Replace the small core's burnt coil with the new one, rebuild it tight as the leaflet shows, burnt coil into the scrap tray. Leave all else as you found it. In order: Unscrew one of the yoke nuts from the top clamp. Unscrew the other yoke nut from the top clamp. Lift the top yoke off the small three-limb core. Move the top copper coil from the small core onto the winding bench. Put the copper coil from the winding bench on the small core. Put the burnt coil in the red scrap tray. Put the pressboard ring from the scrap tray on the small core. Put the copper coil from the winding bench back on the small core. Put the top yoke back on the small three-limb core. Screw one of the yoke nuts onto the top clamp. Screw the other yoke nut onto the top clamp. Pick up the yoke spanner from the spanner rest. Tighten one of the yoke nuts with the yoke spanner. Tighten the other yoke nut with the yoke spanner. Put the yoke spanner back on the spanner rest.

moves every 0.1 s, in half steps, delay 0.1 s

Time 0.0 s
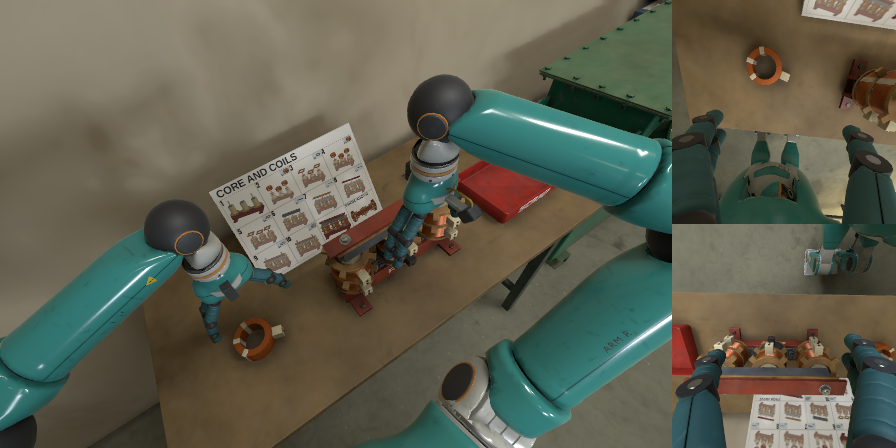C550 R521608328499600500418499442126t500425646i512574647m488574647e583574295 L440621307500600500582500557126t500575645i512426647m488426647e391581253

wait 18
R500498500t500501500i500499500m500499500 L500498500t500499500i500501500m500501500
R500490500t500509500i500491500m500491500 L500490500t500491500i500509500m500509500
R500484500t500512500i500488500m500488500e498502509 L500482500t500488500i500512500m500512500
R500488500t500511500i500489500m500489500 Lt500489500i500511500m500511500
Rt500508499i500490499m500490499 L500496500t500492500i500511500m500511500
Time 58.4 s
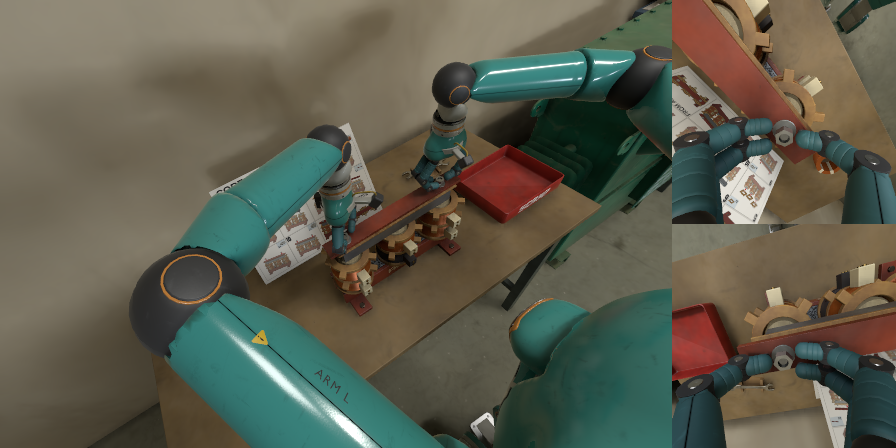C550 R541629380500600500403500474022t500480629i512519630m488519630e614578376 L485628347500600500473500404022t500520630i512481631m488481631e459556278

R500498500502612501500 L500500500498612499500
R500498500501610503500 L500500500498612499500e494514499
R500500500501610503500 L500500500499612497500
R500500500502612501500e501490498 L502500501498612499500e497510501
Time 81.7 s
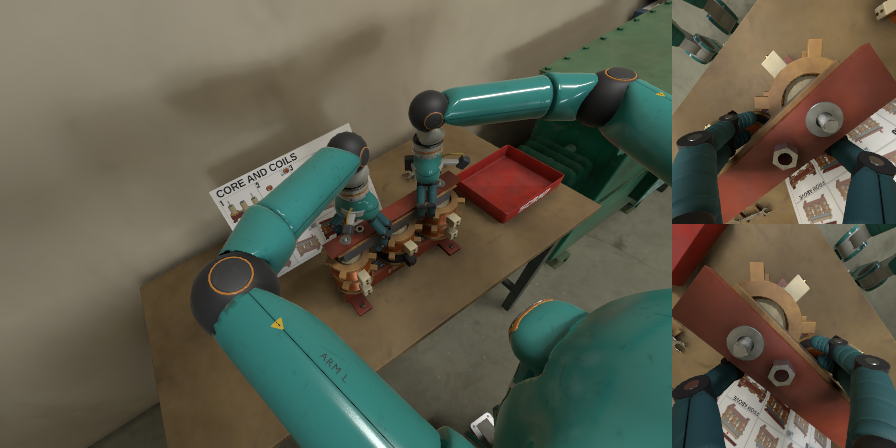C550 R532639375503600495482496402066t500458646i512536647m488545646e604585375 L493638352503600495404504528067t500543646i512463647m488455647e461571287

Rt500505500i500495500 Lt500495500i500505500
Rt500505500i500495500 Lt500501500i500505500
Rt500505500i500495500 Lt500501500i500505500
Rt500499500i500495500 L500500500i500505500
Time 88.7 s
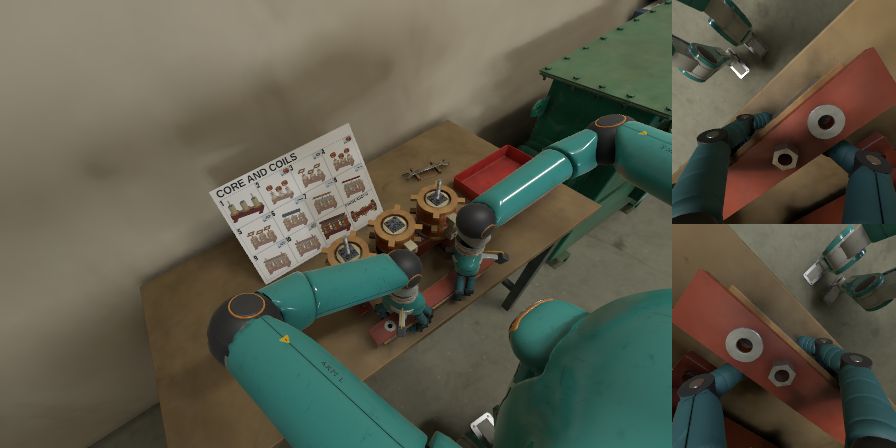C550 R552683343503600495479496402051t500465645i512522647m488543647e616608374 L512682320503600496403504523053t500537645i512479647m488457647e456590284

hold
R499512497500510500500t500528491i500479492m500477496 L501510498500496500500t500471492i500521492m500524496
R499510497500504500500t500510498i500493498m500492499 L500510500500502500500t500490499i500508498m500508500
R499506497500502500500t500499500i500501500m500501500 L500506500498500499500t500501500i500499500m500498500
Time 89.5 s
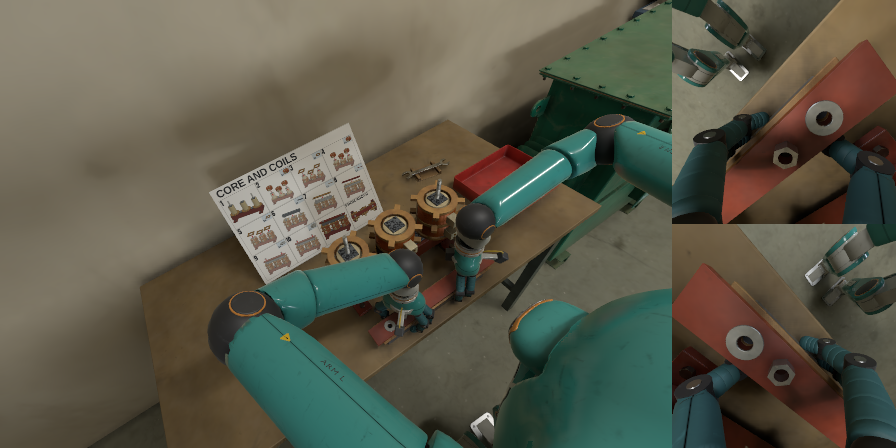C550 R552683343503600496483496401057t500461645i512526647m488546646e616608374 L512681320503600496404504528059t500540645i512475647m488454647e456589285

R504446500t500481501i500533499m500519500 L499444497t500519501i500462497m500481500
R505422503500504500500t500476501i500535500m500520501 L500422500500498500500t500520501i500463498m500478500
R509412508500506500500t500484500i500523499m500515499e515442509 L503412502502494501500t500515500i500477499m500486499
R523420519503514502500m500505500e535440508 L507418504504484500500i500492500m500496499
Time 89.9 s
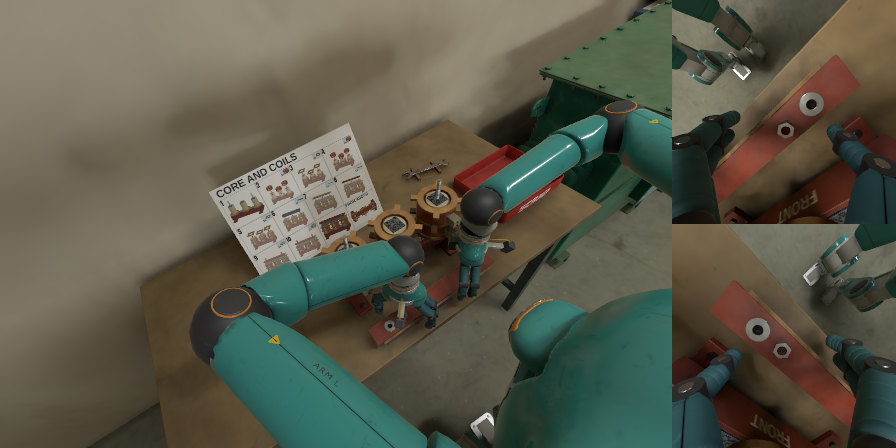C550 R552670344502600495481496402105t500440646i512558647m488567647e617602375 L512669320503600496404504527107t500560646i512440646m488432647e455582283

R539432528504524505500i500503500m500498500 L510430506508474502500m500503500
R551442536506530506500m500495500 L513440510510468504500t500501500m500505500
R552444541507534507500m500495500 L513444510511466505500m500505500
R554444542507534507500i500499500 L512444512512466503500e508458498
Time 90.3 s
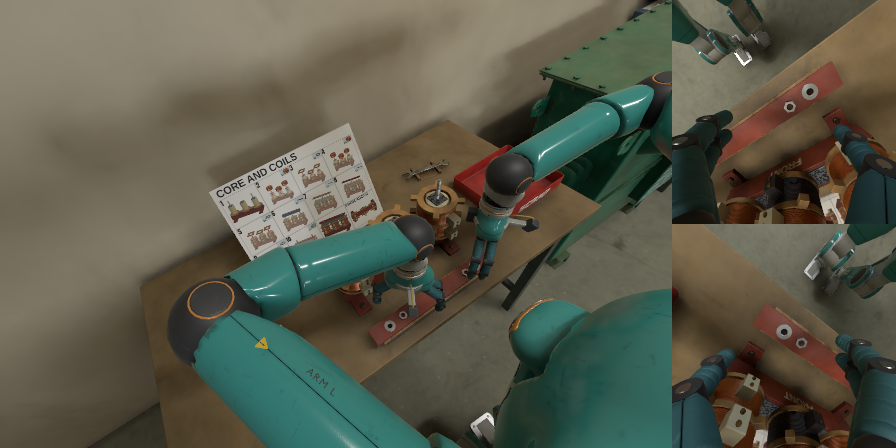C550 R561656350498600499464499407112t500436645i512564647m488566647e629591376 L515654322501600503400501508112t500565645i512436646m488434647e455573281

R554444542506534509500 L512444512512466503500
R554446542506534509500 L514444511512464503500
R553446540507534507500 L514444511512464503500
R552448541507534507500 L513446513511466505500
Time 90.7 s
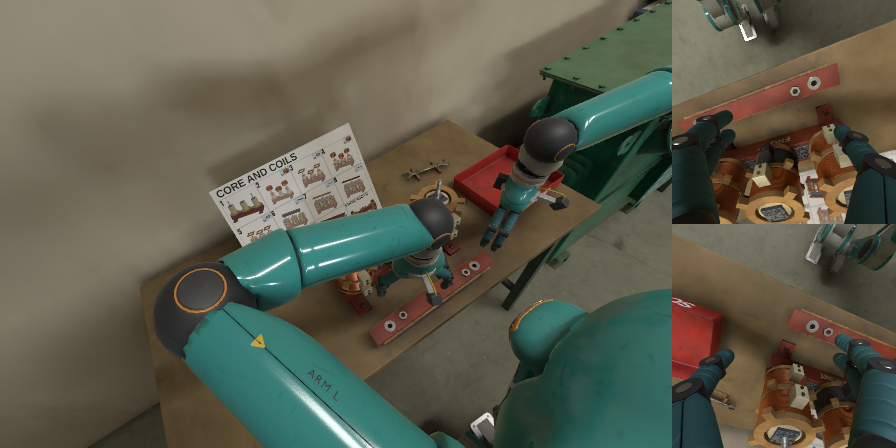C550 R572644359492600506441500419111t500435645i512563647m488564647e647581372 L517642324497599512402500481111t500565645i512436646m488437647e457564281

R551446543507534507500 L512448515511468505500
R546448544507532507500 L510452522512470503500
R535450547509528508500 L506456532512472503500
R520452555511522509500 L501466545511478505500e524476515
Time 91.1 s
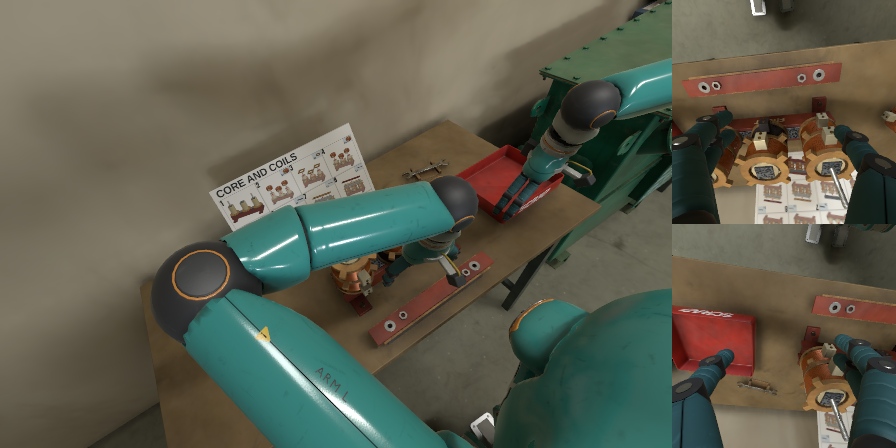C550 R582633368489598514423501436111t500435645i512563647m488564647e661573364 L520631328491598519409500459111t500565645i512436646m488437647e461557282

R507456561513518510500 L495474558511482505500e526482518
R491460565514514511500 L489482571510488506500e524492522
R479462565517510510500 L485486582512492507500e525498525
R475472555515504509500 L481494592512496507500
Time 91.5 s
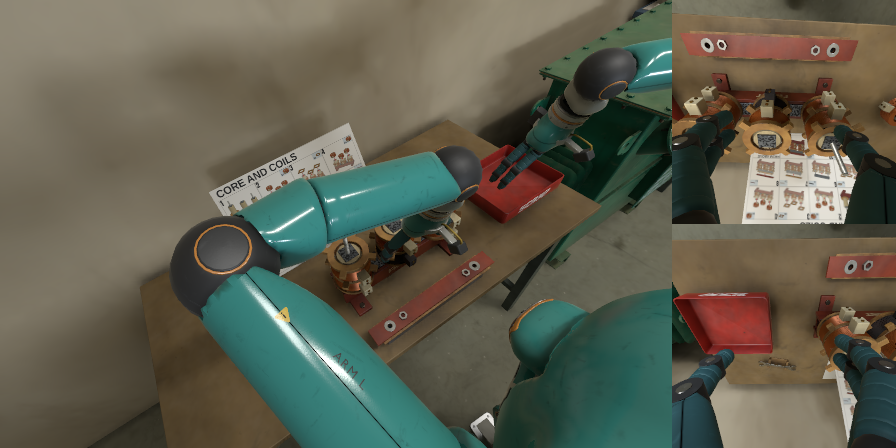C550 R582623382484596525416500446111t500435645i512563647m488564647e665570360 L518626341485596525414500448111t500565645i512436646m488437647e466554286

R477480542512502507500 L480498593511500505500
R486490522 L484502577509502505500
L489500556507500504500
R500498500 L493500531505500503500
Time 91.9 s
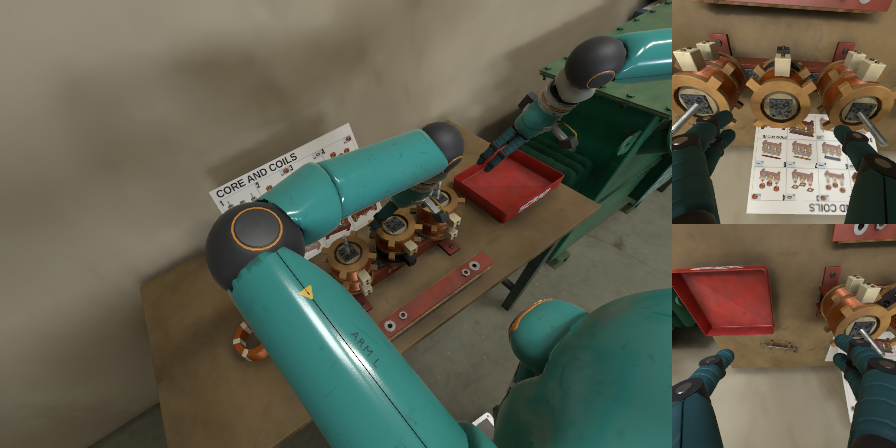C550 R578620389481593531415500447111t500435645i512563647m488564647e663570362 L514626359481593531415500448111t500565645i512436646m488437647e471557292

hold
R500500500 L500500500
hold
L500502500
L501520498
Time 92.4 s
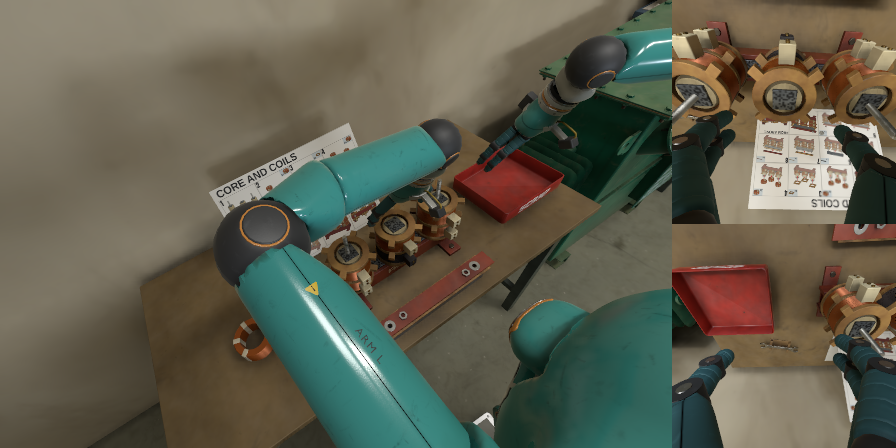C550 R578620389481593531415500447111t500435645i512563647m488564647e663570362 L514626362481593532415500447111t500565645i512436646m488437647e472558293

L501540498
L503554499e501522510
L500558500e501524510
L501560498e500530512
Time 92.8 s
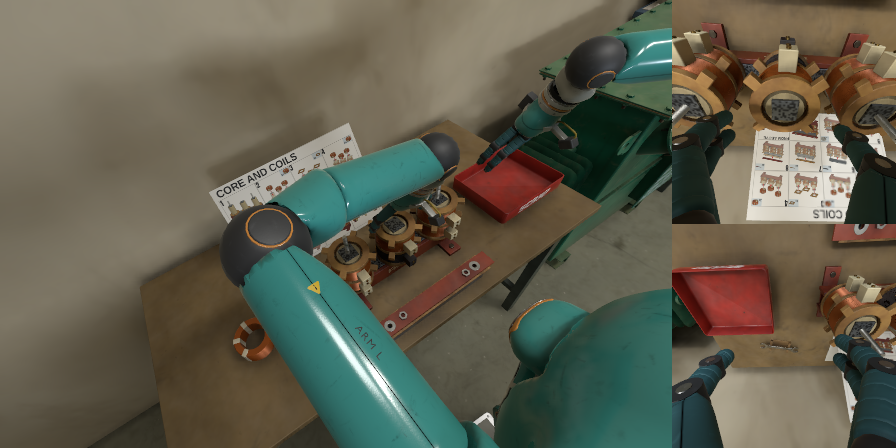C550 R578620389481593531415500447111t500435645i512563647m488564647e663570362 L514633362481593532415500447111t500565645i512436646m488437647e472561294

L501558498e500532512
L500552500e501528510
L500540500
L501524498
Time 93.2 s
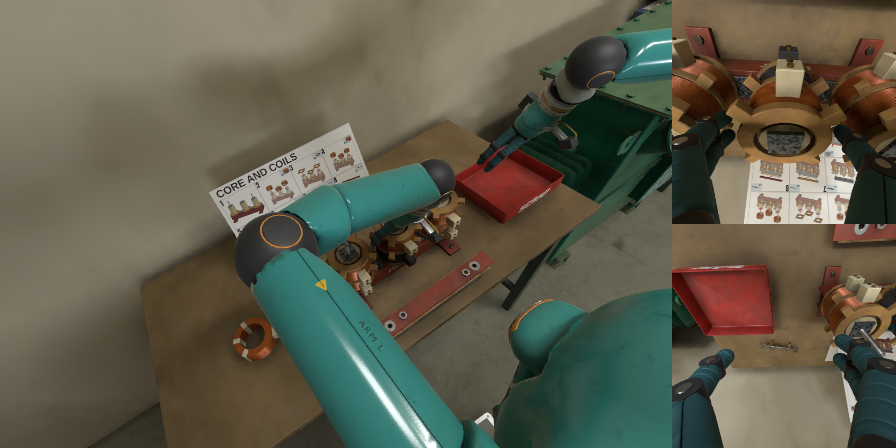C550 R578620389481593531415500447111t500435645i512563647m488564647e663570362 L514645362480593532415500447111t500565645i512436646m488437647e472567297

hold
hold
Lt500497500i500505500m500504500
Lt500496500m500505500
Lt500496500i500506500m500505500
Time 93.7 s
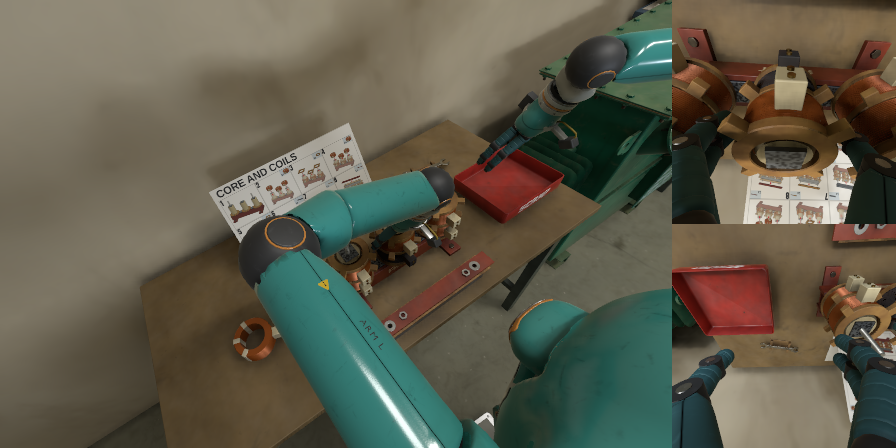C550 R578620389481593531415500447111t500435645i512563647m488564647e663570362 L514648362481593532415500447110t500564645i512437646m488438647e472569297

Lt500497500i500506500m500505500
Lt500498500i500506500m500505500
Lt500498500i500506500m500505500
Lt500497500i500506500m500505500
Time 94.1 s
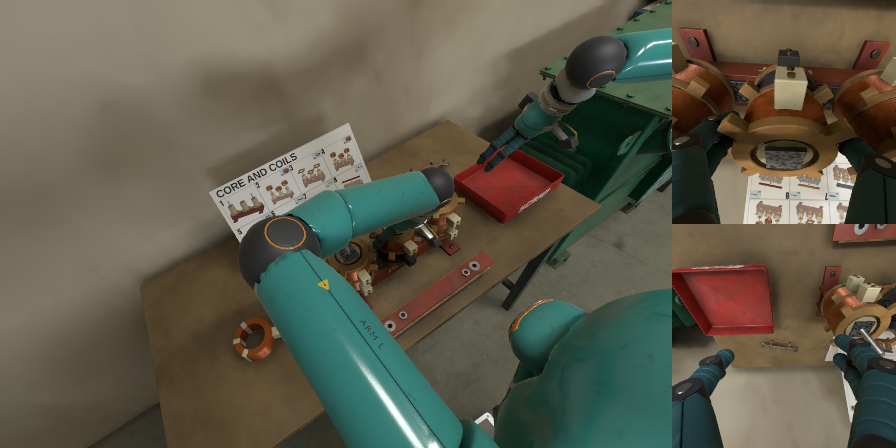C550 R578620389481593531415500447111t500435645i512563647m488564647e663570362 L514648362481593532415500447098t500560646i512445646m488444647e472569297

Lt500496500i500506500m500505500
Lt500496500i500506500m500505500
Lt500496500i500506500m500501500
Lt500499500i500501500m500501500
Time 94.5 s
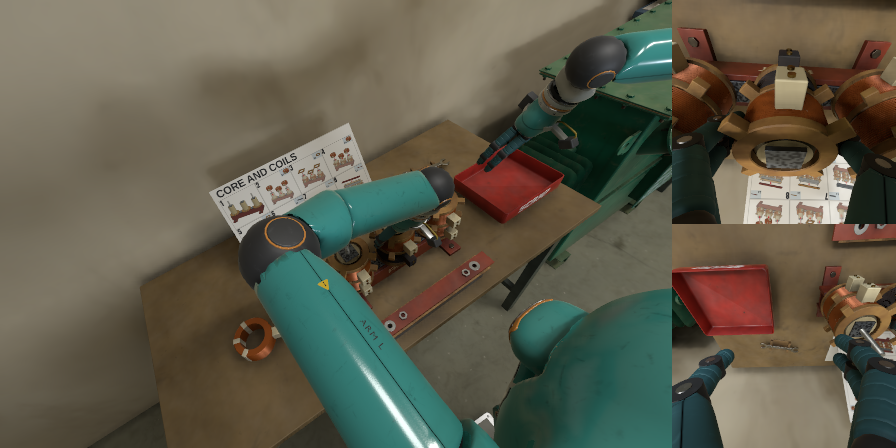C550 R578620389481593531415500447111t500435645i512563647m488564647e663570362 L514648362481593532415501447090t500556646i512451646m488448646e472569297

Lt500486500i500511500m500512500
Lt500471498i500522498m500524499
Lt500460494i500531496m500532497
Lt500462495
Lt500459493i500533495m500534496
hold
Li500532495m500533496
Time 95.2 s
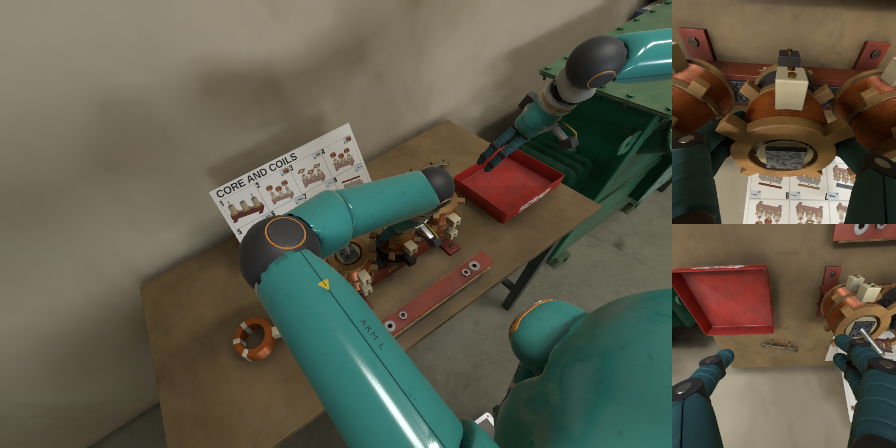C550 R578620389481593531415500447111t500435645i512563647m488564647e663570362 L514648362481593532415501447085t500553645i512453646m488450646e472569297

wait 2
L499496502
L499488502
L499466502
L502436501
L503408499
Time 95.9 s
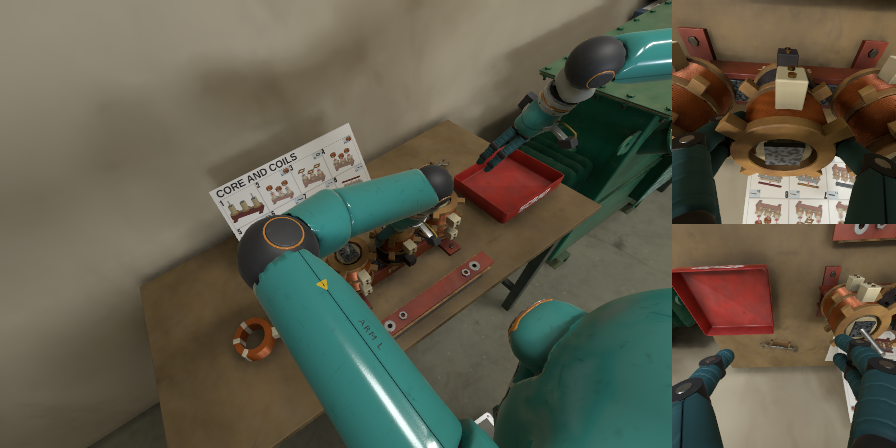C550 R578620390481593531415500447111t500435645i512563647m488564647e663570362 L514646362481593532415500447085t500553645i512453646m488450647e472568297

L501390498e500440477
L498390496e500442474
R497500498 L490402489e494450471
R474502489 L470436465e472466457
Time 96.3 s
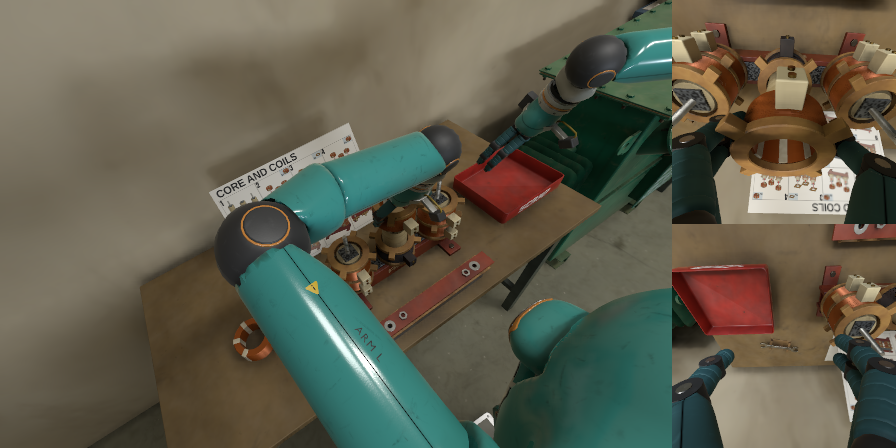C550 R578620389481593532415500447111t500435645i512563647m488564647e663570362 L514625361481593532415501447085t500553645i512453646m488450646e472557292

R445500478 L451464442e452476440
R417496468e420508543 L437486426e439488427
R400496460502500501500e400506544 L429494421e436496416
R395496457e389508540 L428500418498500499500e439500409
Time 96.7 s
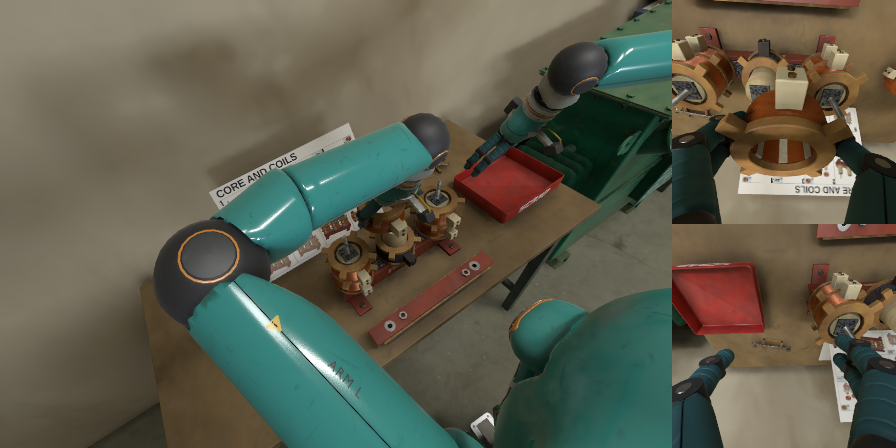C550 R568620386481593531415500447111t500435645i512563647m488564647e653571368 L505617351481593533415501448085t500553645i512453646m488450646e463552281

R395496457e387508532 L431498418e445500406
R398498456e384504521 L432500416e451504400
R398500456 L429500417e457508394
R396498455 L429498417e467510389
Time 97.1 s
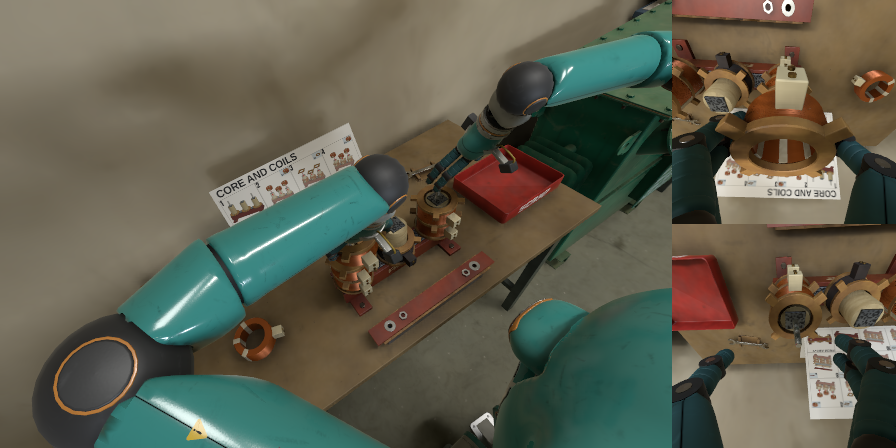C550 R546619377481593532415500447111t500435645i512563647m488564647e628573375 L489617333481593532415501448085t500553645i512453646m488450647e450553260

R398504456 L431500418e473514383
R405516456 L434502420e482518384
R417532456 L438506425e492518390
R436536463 L446520434e499518406
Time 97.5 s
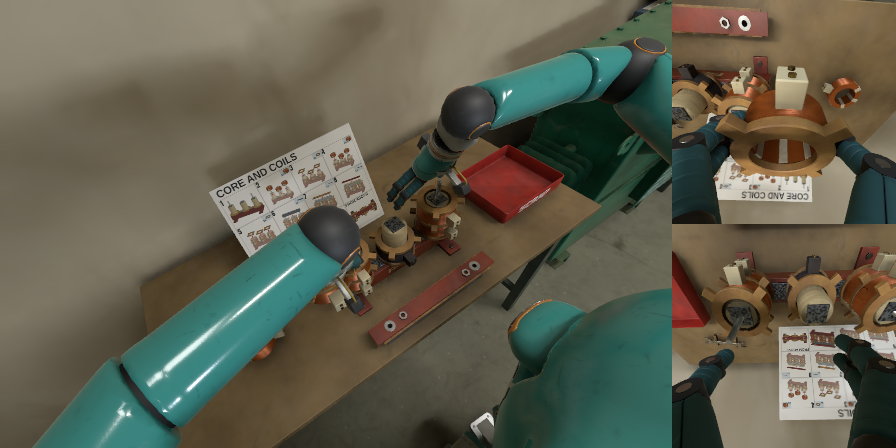C550 R524621367481593531415501447111t500435645i512563647m488564647e604574374 L474618316481593533415501448085t500553645i512453646m488450647e444556235

R456534473 L455538447498500499500e503520427
R478518486 L469554462
L481572474
L491586485
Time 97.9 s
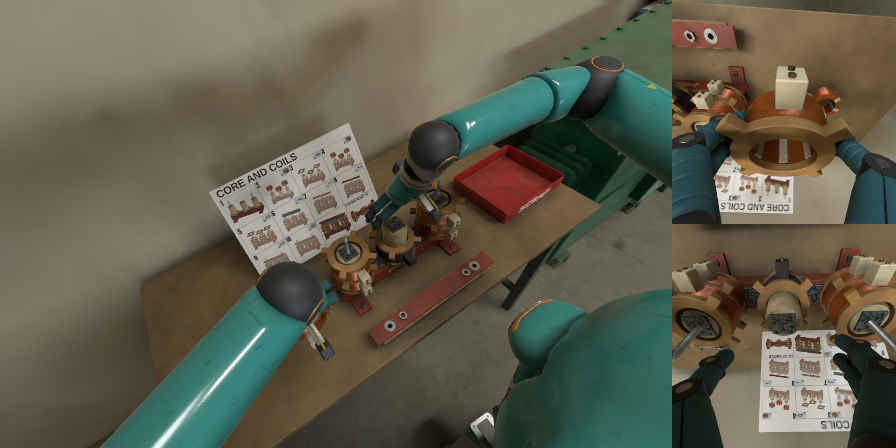C550 R513627362481593532415501447111t500435645i512563647m488564647e592577371 L464627304481593532415501448085t500553645i512453646m488450647e445560218

L497596493
L501602498
L503604499
L504604498e487538544
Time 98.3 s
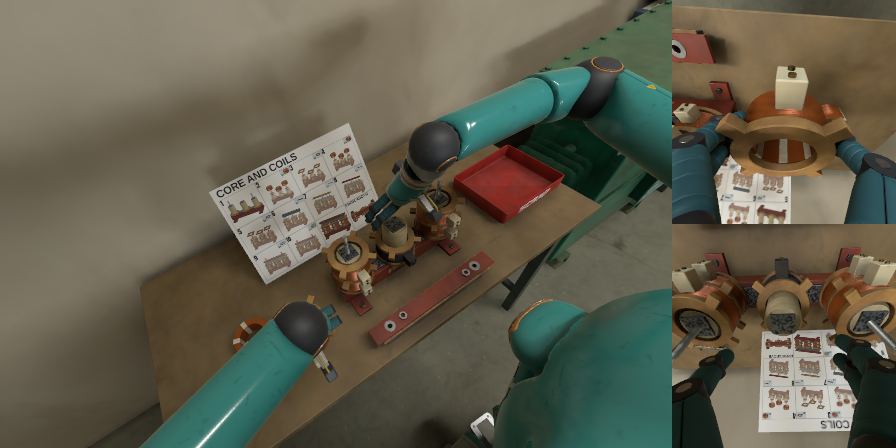C550 R513627362481593532415500447111t500435645i512563647m488564647e593577371 L462648303481593532415501448085t500553645i512453646m488450647e442567222

L503600499e489542545
L503586499e492544540
L502574497e495542532
L501548498502500501500
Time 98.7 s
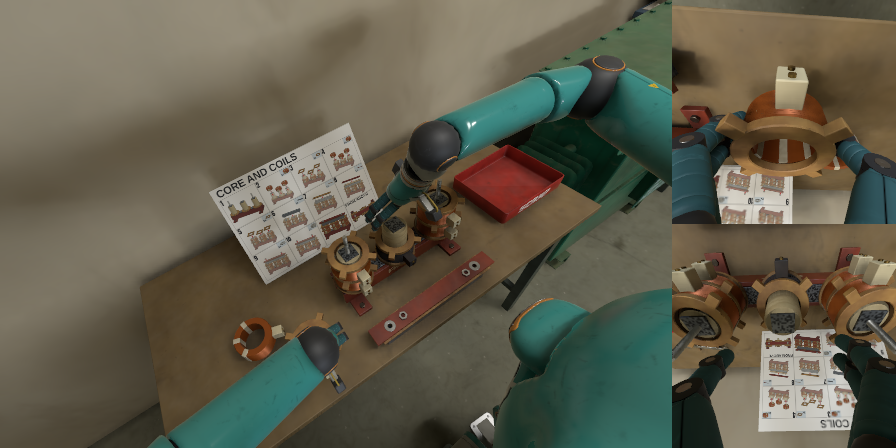C550 R513627362481593531415500447111t500435645i512563647m488564647e593577371 L462670302481593532415501447085t500553645i512453646m488450647e439576231

L502526501
R501500498 L501520498
L501516498
L501508498
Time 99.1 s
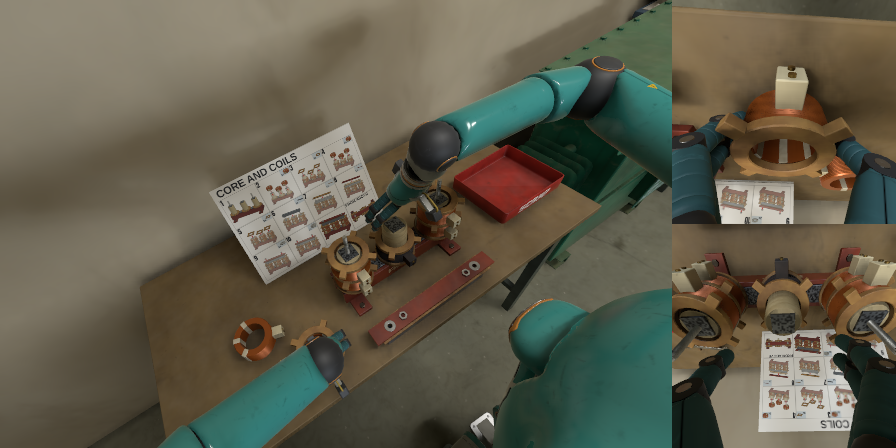C550 R513627362481593532415500447111t500435645i512563647m488564647e593577371 L462679303481593532415501447085t500553645i512453646m488450646e439581234

hold
hold
hold
R500524500 L500504500t500469497i500524497m500525498
R500550500 Lt500489500i500508500m500509500
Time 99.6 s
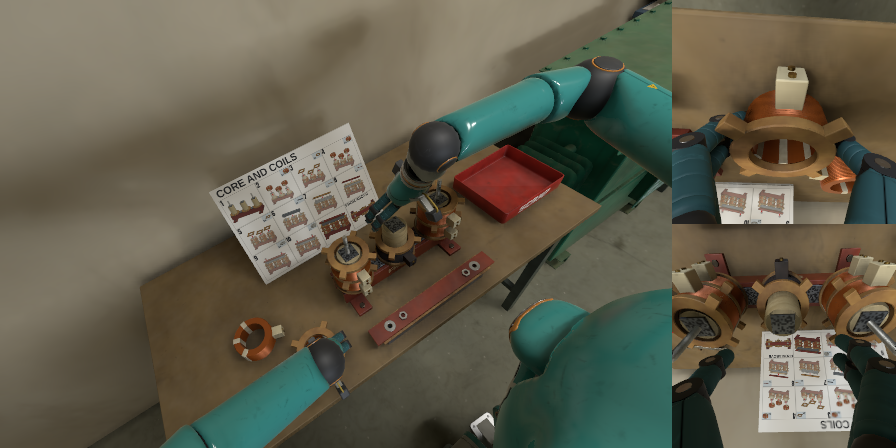C550 R513627362481593532415500447111t500435645i512563647m488564647e593577371 L462679302480593532415500447085t500553645i512453646m488450646e439582234

R500568500 L500502500t500501500i500499500m500499500
R500570500 Lt500502500i500498500m500498500
R500570500 Lt500502500i500497500m500497500
R500570500 L500500500t500503500i500496500m500496500
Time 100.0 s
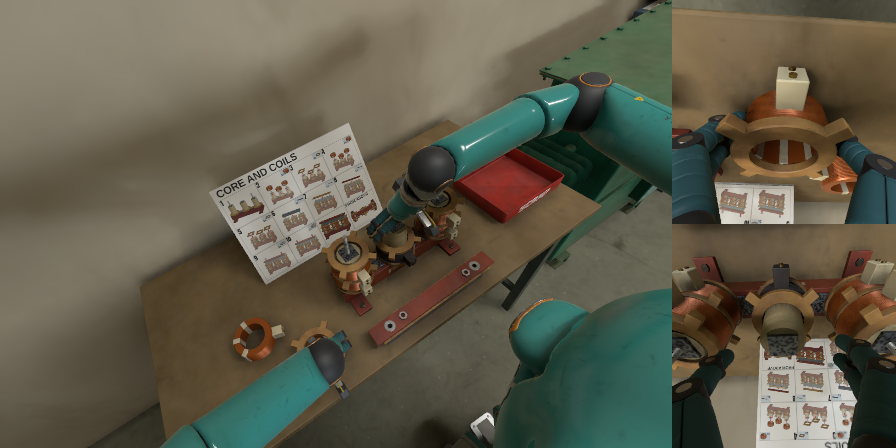C550 R514640362481593531415501447111t500435645i512563647m488564647e593584372 L462680302481593532415501447089t500556645i512451646m488448646e439582234

R500570500 Lt500510500i500487500m500488500
R500570500 L500494500i500486500
R502562501 L500472500t500506500i500490500m500493500
R500552500 L499448502t500501500
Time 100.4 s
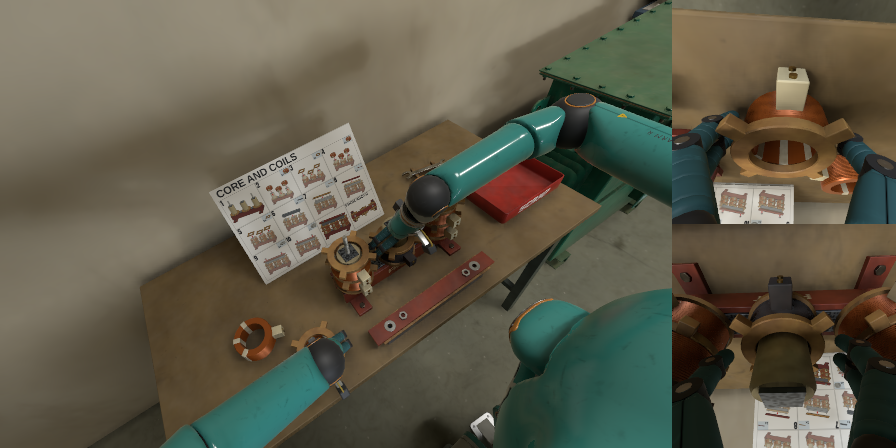C550 R514655362481593532415501447111t500435645i512563647m488564647e592593371 L462679302481593532415501447108t500564645i512441647m488438647e439582234

R501530498e503510499 L499424502
R501510498499498502500 L496414502500496500500
L482426506500484500500
R500500500500500500500 L468450511498470499500
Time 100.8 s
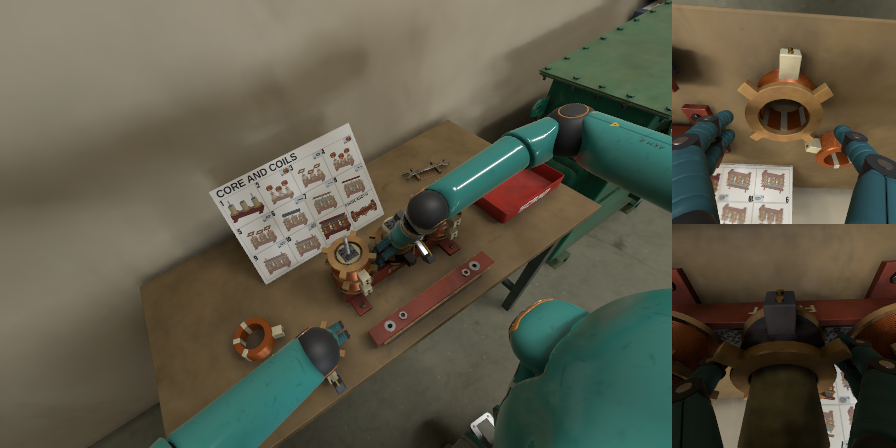C550 R514662362481593532415500447111t500435645i512563647m488564647e593597371 L462665303480592532416501446111t500565645i512437646m488436647e440573228

L448474515500454500500
L439490519500444500500e500496531
L435498519499440502500
L434498520501440503500
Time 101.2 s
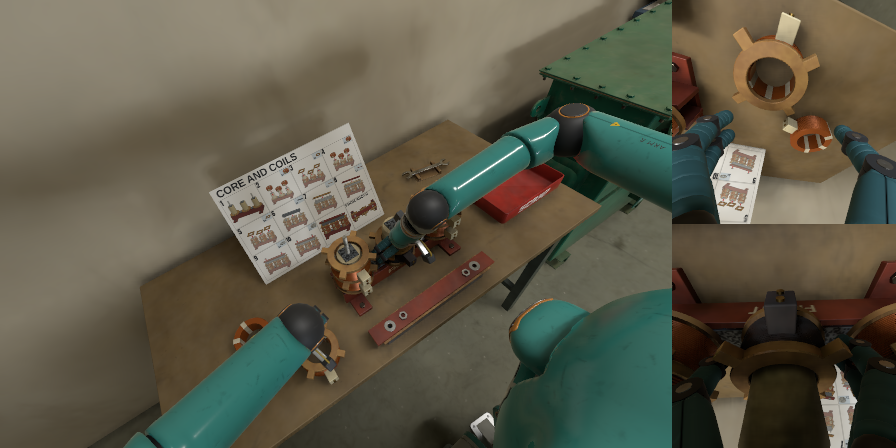C550 R514662362481593532415500447111t500435645i512563647m488564647e592597371 L452658305472593525436501423111t500565645i512437646m488436647e440571230

L434500520501440503500
L434498520499440502500
R500500500 L434498520500442500500
L434498520502442501500e503504544
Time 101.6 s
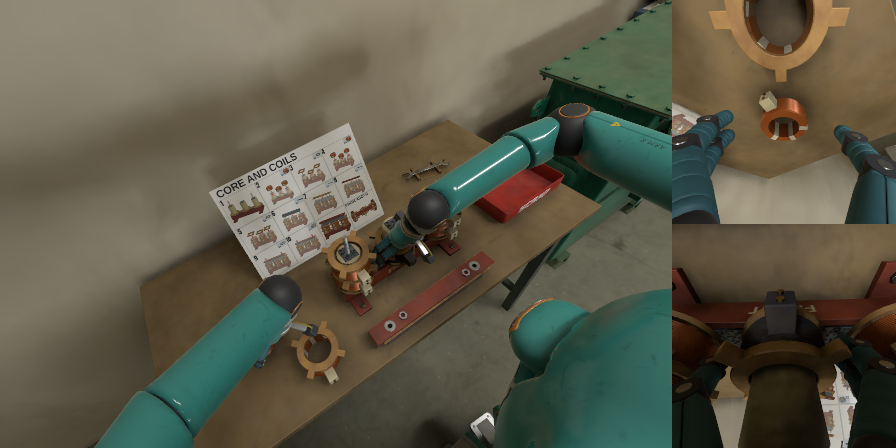C550 R514662362481593532415500447111t500435645i512563647m488564647e592597371 L438657309464593509476500403111t500565645i512437646m488436647e440572239

L435498519501442503500
L442500518501448503500
L460514511499464502500
L481524505499482502500
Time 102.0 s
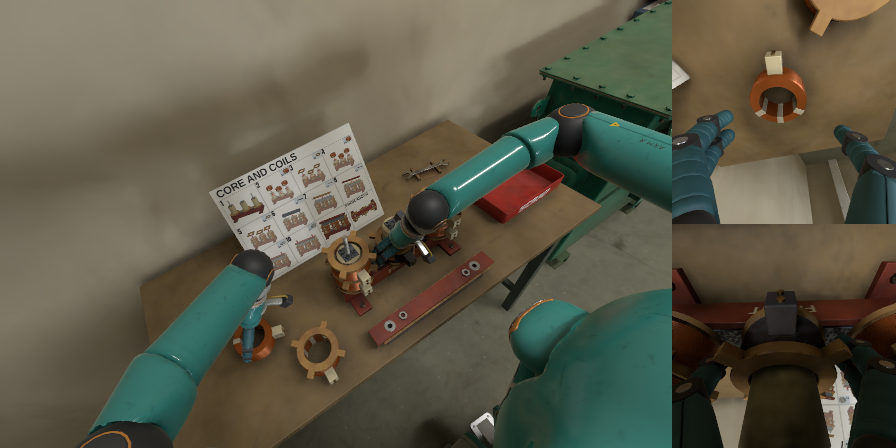C550 R514662362481593531415500447111t500435645i512563647m488564647e592597371 L425657313463593496513501401111t500565645i512437646m488436647e441574248

L492518502
hold
hold
hold
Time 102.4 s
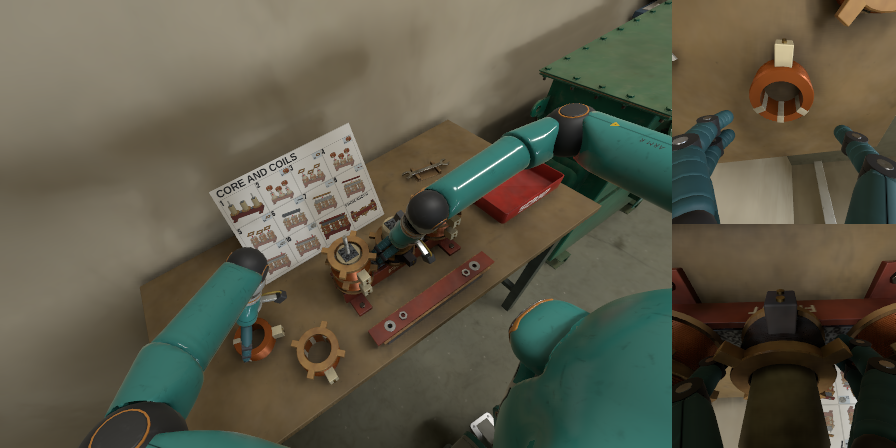C550 R514662362481593532415500447111t500435645i512563647m488564647e592597371 L421661314463593491525500403111t500565645i512437646m488436647e441577251

L502524501
L501550503
L501566503
L501568506
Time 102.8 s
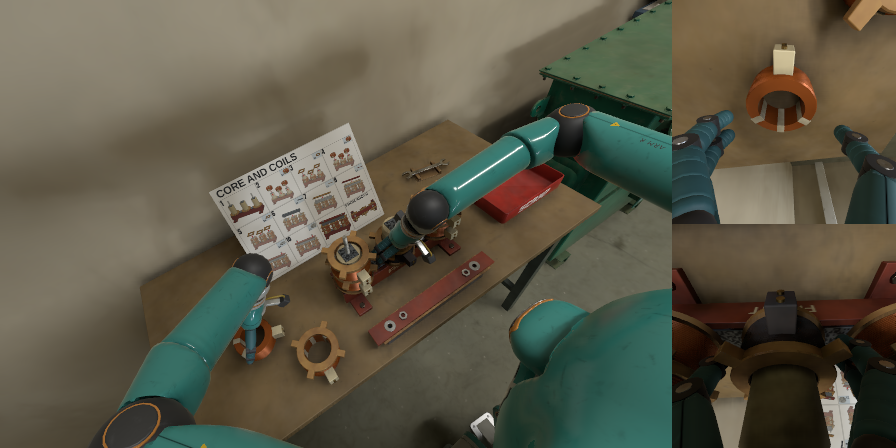C550 R514662362481593531415500447111t500435645i512563647m488564647e592597371 L421668314463593491525500403111t500565645i512437646m488436647e441579252

L502562504e504530521
L502550504e505522519
L501528503
hold
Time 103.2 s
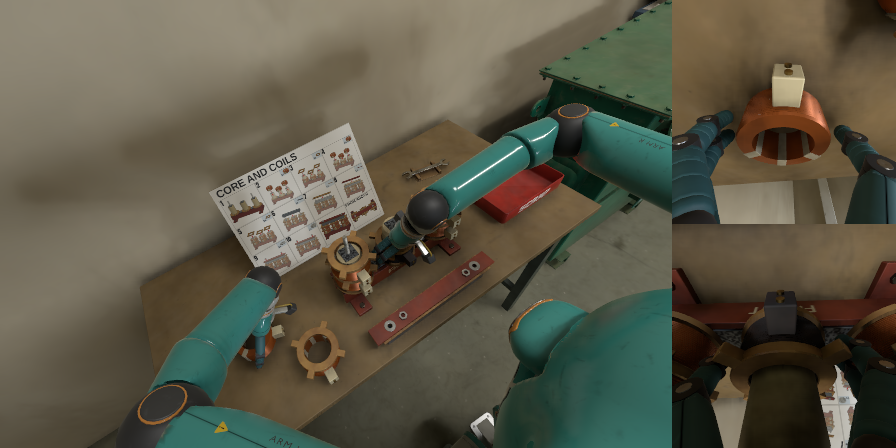C550 R514662362481593532415500447111t500435645i512563647m488564647e592597371 L422680315463593491525500403111t500565645i512437646m488436647e442586257

L500502500
hold
Rt500504501i500496500m500497500 Lt500493500i500505500m500504500
Rm500496500 Lm500505500
Rt500504500i500495500 Li500505500m500505500
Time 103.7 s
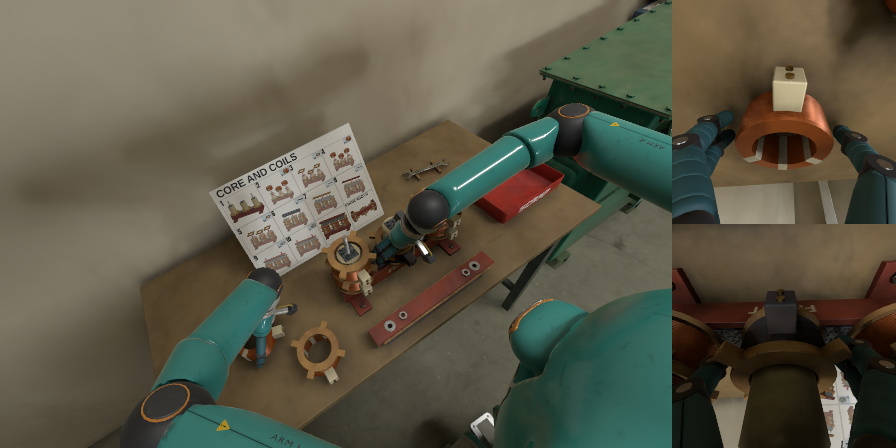C550 R514662362481593532415500447108t500437646i512561647m488562647e592597371 L422680315463593491525501403106t500562645i512439646m488438647e442587257

Rt500503500i500495500m500496500 Li500505500m500505500
Ri500495500m500496500 Li500505500m500505500
Rt500502500i500495500m500496500 Lt500499500i500506500m500505500
Rt500503500i500495500m500496500 Lt500497500i500506500m500505500
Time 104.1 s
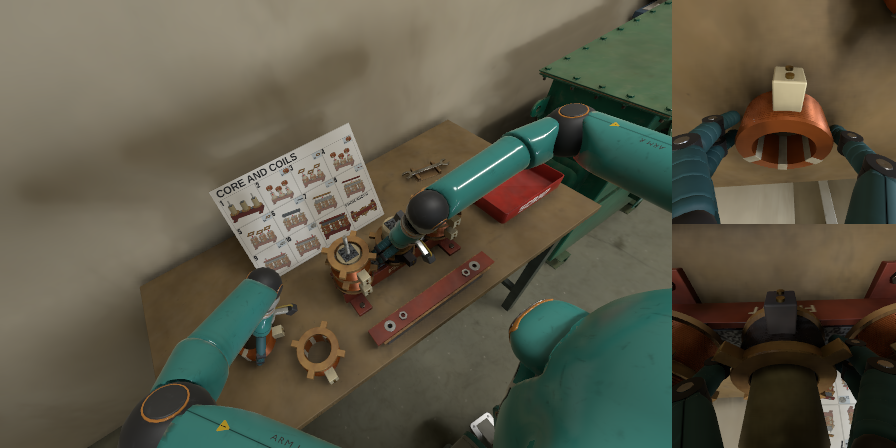C550 R514662362481593532415500447099t500440646i512556647m488558647e592597371 L422680315463593491525501403096t500558645i512445646m488444647e442587257

Rt500503500i500495500m500496500 Lt500496500i500506500m500505500
Rt500503500i500495500m500496500 Lt500496500i500506500m500505500
Rt500503500i500495500m500496500 Lt500496500i500506500m500501500
Rt500504500i500495500m500496500 Lt500494501m500506500
Rt500499500i500499500m500499500 Lt500479500i500516500m500518500
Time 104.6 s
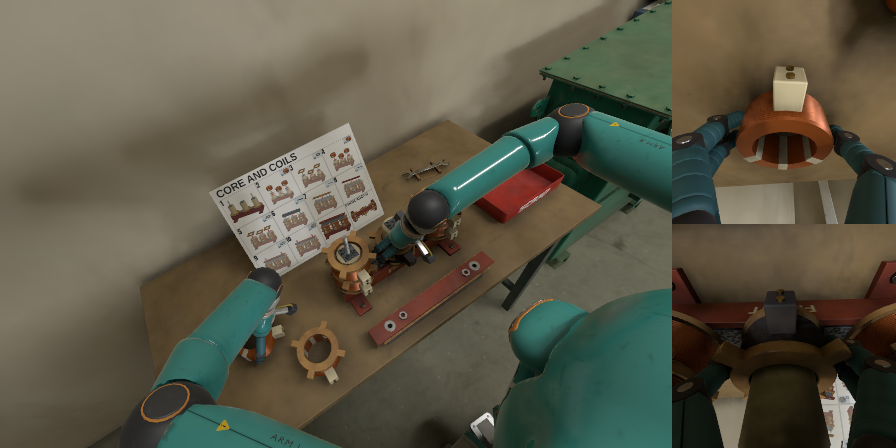C550 R514662362481593531415500447090t500444646i512550647m488553647e592597371 L421680315463593491525501403089t500555645i512450646m488447646e442587257

Rt500514500i500489500m500490500 Lt500465496i500527497m500529498
Rt500529498i500478498m500478499 Lt500462495i500530497m500531498
Rt500540494i500470496m500470497 Lt500460493i500532495m500533496
Rm500470498 Lt500460493
Rt500541493i500468495m500467496
Rt500540493
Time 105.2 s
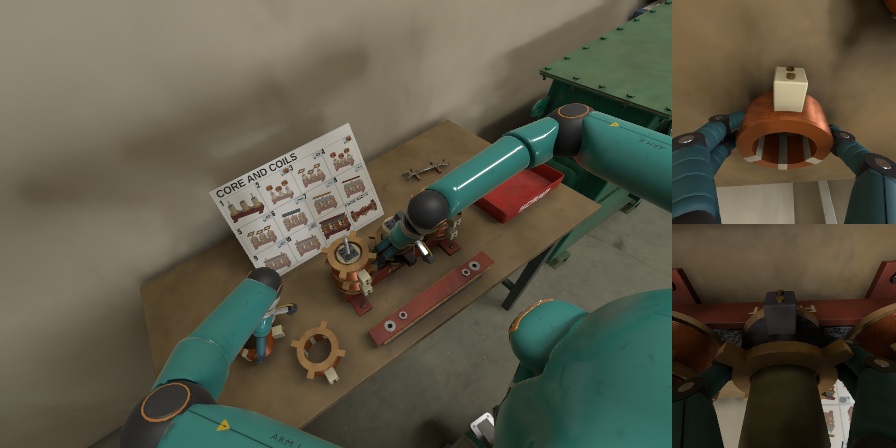C550 R514662362481593532415500447085t500447645i512548646m488551646e592597371 L422680315463593491526500403085t500553645i512452646m488449646e442587257

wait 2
R500496500 L500496500
R500488500 L500488500
R500464500 L500464500
R500436500 L501432503
R500410500 L509406505502502501500
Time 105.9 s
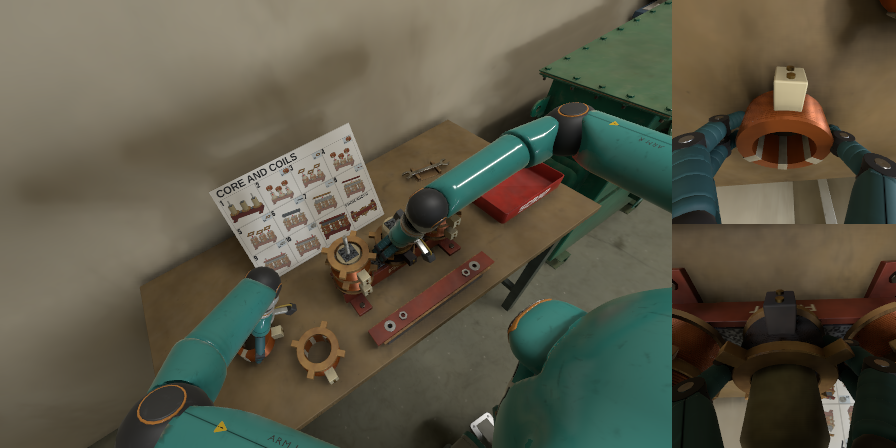C550 R514660362481593531415500447085t500447645i512548646m488551646e593596371 L421678315464593490525500403085t500553645i512452646m488449646e442585256

R503394499 L517394506500506500500
R501384498 L528392515500514500500e503444483
R501388498 L539398521500520500500e505450491
R504394500e502438497 L553408525498526499500e507458497
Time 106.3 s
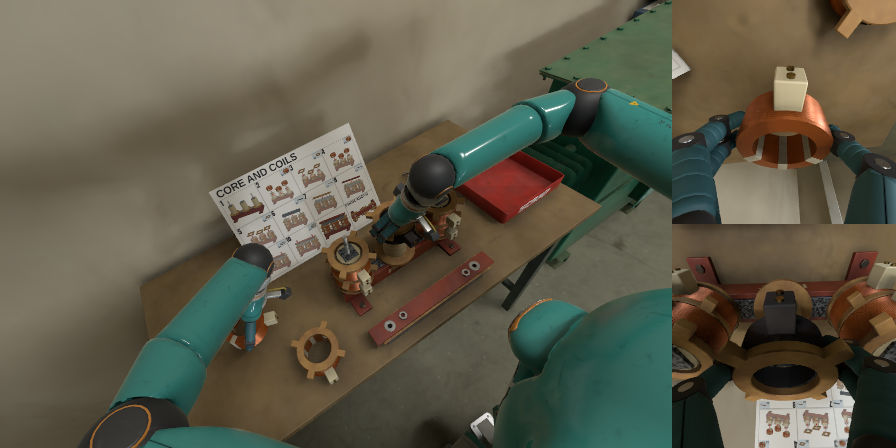C550 R514642362480593531415500447085t500447645i512548646m488551646e593584372 L423660316463593493522501402085t500553645i512452646m488449646e441575252

R511402505e509444496 L561412530498530499500e508462502
R531424522e533458504 L563410534500532500500e512460507
R554456538e558478512 L566414534500532500500e512464512
R575482553e580494519 L571418534498534499500e512466515
